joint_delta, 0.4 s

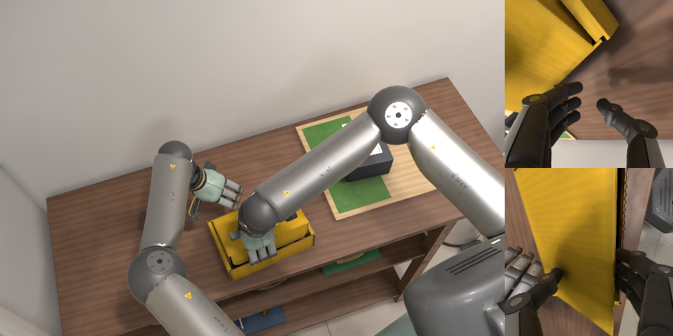R joints 113 -8 -117 94 -63 8 20, 508 83 106, 23 -3 -97, -96 16 -23, 70, tips 0 -45 145, 23 43 147, 0 43 147, -23 43 147. L joints 94 17 -111 57 -60 35 -10, 655 70 68, -9 -42 -90, 83 47 -30, 20, tips 0 20 145, 23 -17 147, 0 -18 147, -23 -18 147. Torso joints 713. Base. Camera 70 283 1226, 46 -23 -86, -54 -84 -6

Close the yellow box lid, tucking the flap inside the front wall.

R488505503475502541474498t500501500i500498500m500498499r500498500 L500501501502501498501500t500500500i500496501m500501500r500500500 B500500500
